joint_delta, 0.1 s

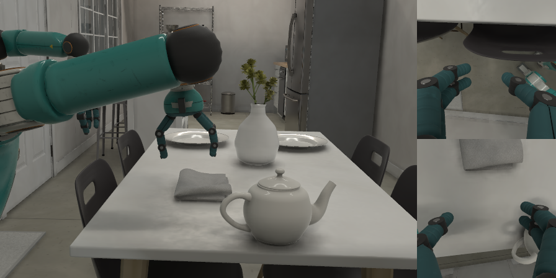R joints 124 87 -80 119 -81 86 -74, 484 -252 901, 14 -1 -99, 68 -72 10, 98, tips 0 -58 145, 12 57 147, -12 57 147. L joints 128 76 -80 120 -80 86 -64, 472 170 905, 14 0 -99, -73 -68 -11, 45, tips 0 31 146, 12 -31 147, -12 -31 147. Torso joints 340. Camera -246 -1051 1140, 69 70 -19, 71 -70 2

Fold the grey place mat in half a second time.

R499497500496500501498499t500502500i500498500m500498500 L500500500500500500500501t500500500i500500500m500500500
